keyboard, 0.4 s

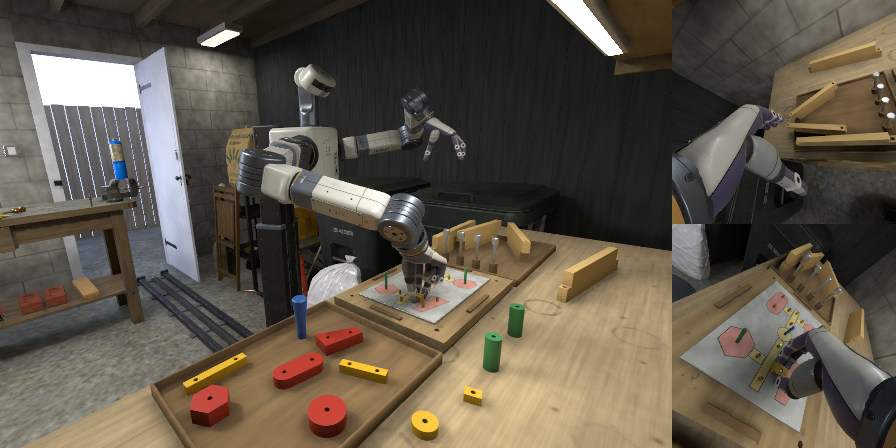R 168 337 675, 0 100 0, 64 0 77, 14, tips 15 33 124, 24 62 125, 6 61 125, -10 43 56, -22 42 51. L 373 70 1183, 0 100 0, -95 0 30, 96, tips 15 12 123, 21 -106 124, 4 -106 125, -13 -107 122, -28 -104 102. Base. Camera 384, -1 24 97, 100 4 0

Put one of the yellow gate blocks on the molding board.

R> r7 w1 z15 thumb 0 -14 1 index 0 12 1 middle 0 12 1 ring 0 -2 4 little -1 -2 3
